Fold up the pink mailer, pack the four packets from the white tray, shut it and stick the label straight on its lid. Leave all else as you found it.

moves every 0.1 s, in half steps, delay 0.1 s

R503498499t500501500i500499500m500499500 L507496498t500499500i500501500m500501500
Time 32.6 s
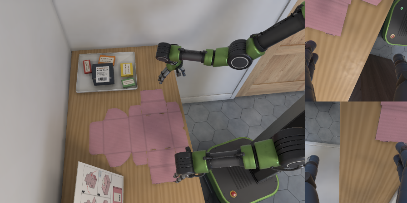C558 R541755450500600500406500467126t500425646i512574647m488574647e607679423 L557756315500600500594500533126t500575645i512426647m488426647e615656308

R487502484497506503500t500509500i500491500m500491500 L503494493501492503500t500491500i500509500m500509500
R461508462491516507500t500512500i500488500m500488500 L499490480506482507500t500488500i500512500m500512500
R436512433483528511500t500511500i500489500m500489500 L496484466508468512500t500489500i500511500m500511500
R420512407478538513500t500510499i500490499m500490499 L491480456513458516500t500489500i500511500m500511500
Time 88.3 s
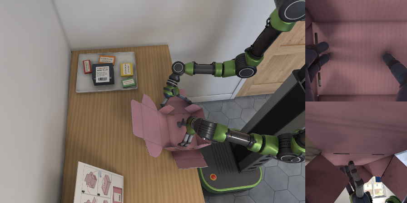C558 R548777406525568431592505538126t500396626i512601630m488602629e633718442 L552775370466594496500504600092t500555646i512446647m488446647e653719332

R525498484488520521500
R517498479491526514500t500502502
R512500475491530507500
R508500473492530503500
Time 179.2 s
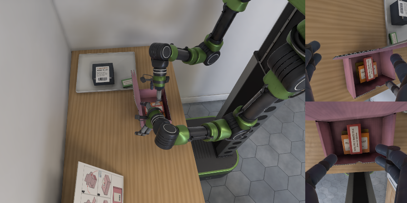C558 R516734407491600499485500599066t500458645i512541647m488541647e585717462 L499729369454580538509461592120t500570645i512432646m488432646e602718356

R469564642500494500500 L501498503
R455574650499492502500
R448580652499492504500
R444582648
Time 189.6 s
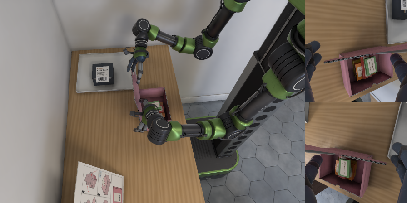C558 R489731432475584452466539586120t500431645i512568646m488568647e579716471 L497731374463584539508461592120t500570645i512432646m488432646e596717356

R506510502500498500500t500512500i500488500m500488500 L505508498500502500500t500487500i500512500m500513500
R506510502t500512500i500488500m500489500 L507510498t500488500i500512500m500513500
R505510504t500512500i500488500m500488500 L507510498t500487500i500512500m500513500
R506510502t500512500i500488500m500488500 L506510500t500487500i500512500m500513500
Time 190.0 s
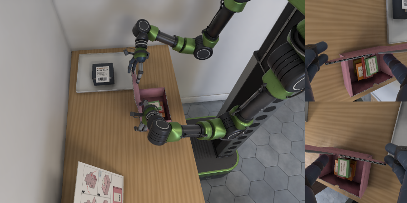C558 R489732433476584452466539586094t500445645i512555647m488556647e579717471 L497732373463584539509462592093t500555645i512445646m488445646e597717356

R509506499503510499500t500511500i500488500m500488500 L509506504498490499500t500494500i500506500m500501500
R515502495504522500500t500503500i500498500m500499500 L512502509496478499500t500494500i500504500m500505500
R519498490507534498500t500510499i500494500m500494500 L514500514494468498500t500486499i500509500m500511500
R521498489507540498500t500518497i500488499m500487499 L515498516493462497500t500479497i500515499m500518499
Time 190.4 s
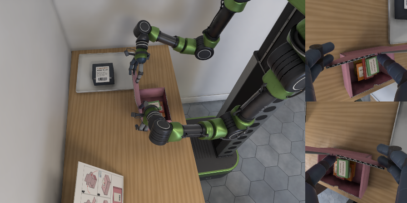C558 R490733433474585454469538587070t500456646i512542647m488545647e582717471 L498733374462585537505462592073t500545645i512456646m488453646e599717357

R521498484509542499500t500520497i500486499m500484499 L516496521493458497500
R522496483509542499500t500521495i500481497m500478497 L515496523491456496500t500481495i500517497m500521497
R521496478509542499500t500512498i500487498m500483498 L513496527491456496500t500491499i500511499m500516499
R522496476509542499500t500505500i500492499m500488499 L513494528491460496500t500497501i500507500m500511500
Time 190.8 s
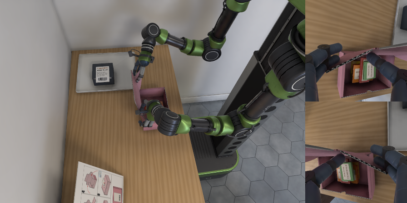C558 R493733431466587464489534593040t500475643i512530645m488535646e591718470 L500733376457587524484466593039t500524642i512471645m488466646e608718359

R525494469509534499500t500499502i500497501 L514494537493466497500m500508500
R526492459508524501500t500486504i500509502m500501501 L514492546492476499500t500503503
R525494452t500479503i500517502m500509501 L510494553t500503502i500499501m500506500
R519496456502504501500m500510500 L505496549498496499500t500514502i500489501m500495500
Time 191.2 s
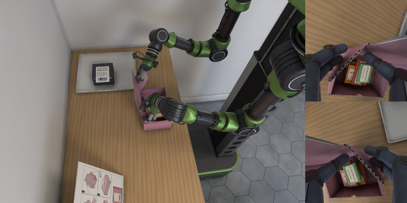C558 R496733427461589476508529595032t500478643i512523645m488531646e599719470 L502733381456589511466472590030t500521643i512477645m488471647e614719361

R511498470m500508500 L502496533t500518501i500484501m500489499
Li500485501m500488499
Li500490500m500492499
Rm500497500 Li500496500
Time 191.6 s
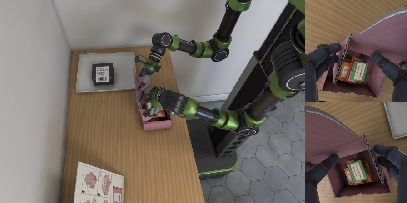C558 R498732422461589478509527596063t500461645i512538646m488545647e600719470 L503732387456589509464473589057t500537645i512464647m488460646e614719361

Rt500498500m500495500 Lt500503500i500499500
R503498499500500500500m500494500 Lm500502500
Rm500492500 Lm500503500
Rt500499501m500492500 Lm500505500
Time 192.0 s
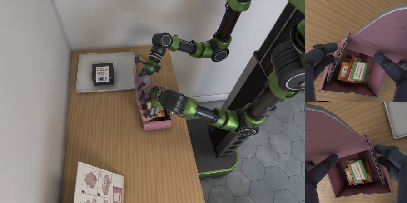C558 R498732421461589478509528596065t500460645i512539646m488545647e600719470 L503732387456589510465473589065t500540645i512461647m488455646e614719361

Rm500491499 Lm500506501
Rm500491499 Lt500501501m500507501
Rm500491499
R502498501t500501499 Lt500499500m500507500
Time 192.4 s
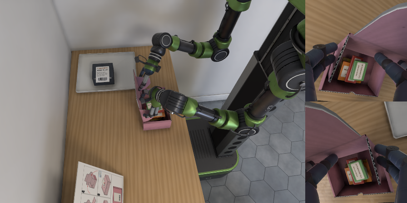C558 R498732421461589478509527596064t500459646i512539646m488542646e599719470 L503732387456589510465473589065t500541645i512461647m488457647e614719361

R496498509497498501500m500492499 L500498489502502501500
R487496523496494500500m500492500 L496496471504506501500m500507500
R478488541491486501500 L493488450509514504500
R476474553485480499500 L494474438516520504500m500505499
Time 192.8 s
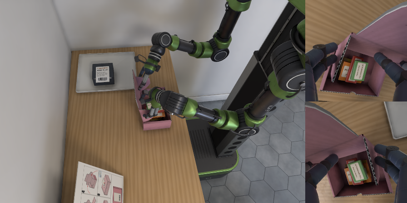C558 R497732423461589477508528596061t500460645i512539646m488538646e599719470 L502732385456589511466472590062t500540645i512461647m488460647e613719361

R477454555481480499500 L496454438519520505500
R481432549479486498500m500498500 L497434447519514505500
R489432539476494491500m500502500 L501430460526506499500m500498500
R496444533471502480500m500505500 L504440467534498489500m500496501
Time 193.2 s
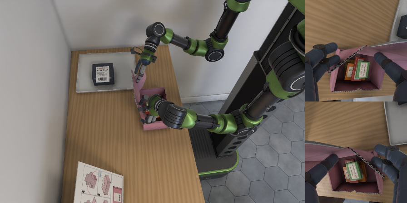C558 R493727430464586465499537593059t500460645i512539646m488533647e593719470 L501727377456587523475463590060t500540645i512461647m488465646e609719360

R501470530463508467500 L509464471545490479500
R502494529459514456500m500504500 L510488474553486469500
R499508530455516451500 L508504473557484464500m500499500
R496518528452516445500 L506514474560484461500
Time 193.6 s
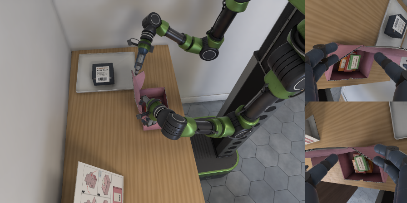C558 R493720435475583450508553584061t500460645i512539646m488538647e587718471 L502719372462583540468447579062t500540645i512461647m488462647e604718358

R494522528452516445500 L502518473562482462500
R490524526453518444500 L500522472562482462500
R490526526453518444500 L500524472562482462500
R490526526453518444500 L498526471560482461500
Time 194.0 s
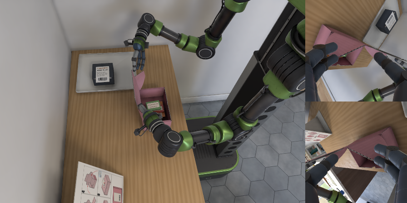C558 R492723439493572431533567567062t500460645i512539646m488539647e584717473 L502722368474573564449434555062t500540645i512461647m488461647e602718355

R491526524455518444500 L498528471560482461500
R491526524454518446500 L498530471560482461500
R491528524454518446500 L497534473562482462500
R491528524453518444500 L497536473562482462500
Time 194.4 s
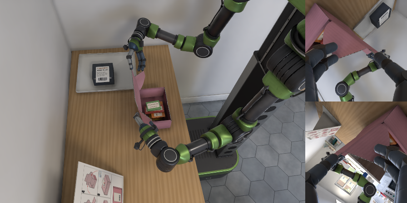C558 R491727442505552415560567545062t500460645i512539646m488539647e582717475 L502726364481553583430433526062t500540645i512461647m488461647e601717353

R493522519461514455500 L498530478549486467500
R496514511477510472500 L499518487531490480500
hold
R501500503
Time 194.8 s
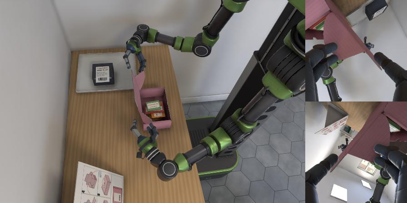C558 R489730445509530405578557525062t500460645i512539646m488539647e581717476 L501730361482531593417444502062t500540645i512461647m488461647e600717352

hold
hold
R503500497 L501498503
R508500479 L490500522497502501500
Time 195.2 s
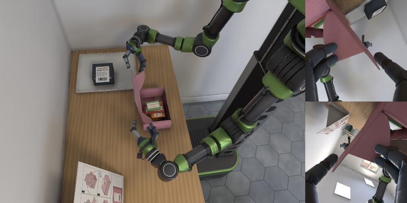C558 R489731445508529405580555523062t500460645i512539646m488539647e581717476 L501731361481529594417445500062t500540645i512461647m488461647e601717352

R511498459502498501500 L478502545497504501500
R515498444 L467502564
R516498435502496501500 L465502568497504501500
R515498433502496501500 L474502552
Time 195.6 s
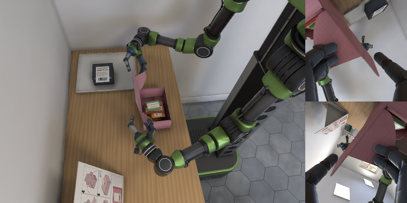C558 R490731439509530405580555525062t500460645i512539646m488539646e583717475 L497731368483530594417445502062t500540645i512461647m488461647e599717353

R514498430502496501500 L486500531
R513496428502496501500
R512498430503496499500 Lm500499500
R509498448
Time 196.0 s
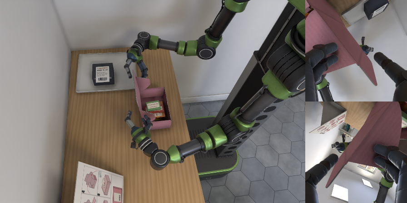C558 R492730428511531406579555528062t500460645i512539646m488539646e585718473 L495731373484531594417444504062t500540645i512461647m488461647e598717353

R507498471500498500500
hold
hold
hold
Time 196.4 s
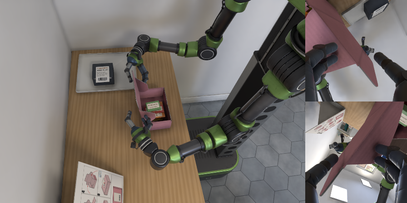C558 R493730423513532406579555529063t500460645i512540646m488539646e586718472 L495731373484531594417444504062t500540645i512461647m488461647e598717353

hold
R503502497501494503500t500508500i500500501m500492500
R503506497500490506500t500512500m500488500
R503510497501486509500t500512500m500488500 Lm500501500
R503512497499484508500t500512500
